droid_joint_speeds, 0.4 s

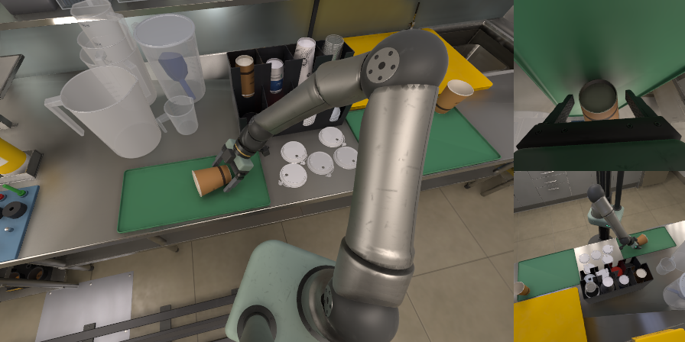R joints -11 44 37 115 29 35 59, 277 403 35, -49 45 -75, -68 -73 0, 96. Torso joints 497. Base. Head 20 60. Camera -5 173 671, 47 17 -87, 35 -94 0

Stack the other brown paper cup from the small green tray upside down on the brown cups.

[0.52, 0.64, 0.26, -0.18, 0.19, 0.46, -0.56, 0.13, 0.000, 0.000, 0.000, 0.000, 0.00, 0.00]
